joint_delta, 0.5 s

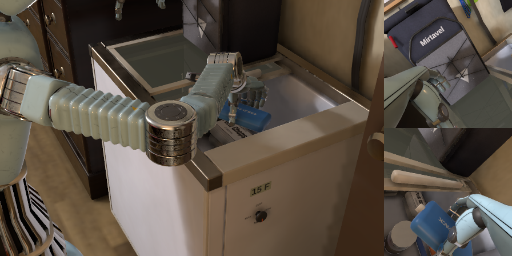R joints 80 78 -57 103 78 -49 13, 666 -180 742, -8 -11 -99, 82 56 -13, 90, tips 16 33 128, 25 139 127, 6 140 127, -11 140 122, -28 134 106. L joints 56 90 -2 136 70 -76 60, 554 193 923, 11 -10 -99, -99 12 -12, 108, tips 16 -23 126, 25 -155 127, 6 -155 127, -11 -156 122, -28 -156 103. Torso joints 153. Camera 11 -1092 1475, 40 72 -57, 87 -49 0

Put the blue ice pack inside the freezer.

R472499562516487468501485t501518502i499482501m500490500r500496500l500500500 L499514524504515500503500 T491
